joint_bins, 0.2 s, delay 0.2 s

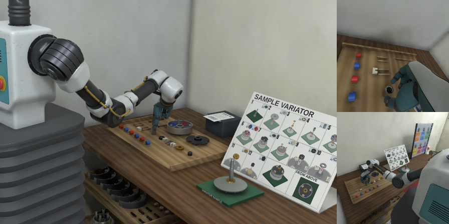R joints 41 -12 65 23 -84 -35, 591 -23 52, -15 14 -98, 68 73 0, 18, tips 15 23 124, 15 70 125, 6 43 74, -10 40 66, -21 39 60. Torso joints 398. Base. Camera -815 -1319 761, 71 62 -32, 67 -74 4

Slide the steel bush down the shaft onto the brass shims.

128 128 128 128 128 128 17 128 130 128 128 125 128 128 128 128 128 128 128 128 128 128 128 128 128 128
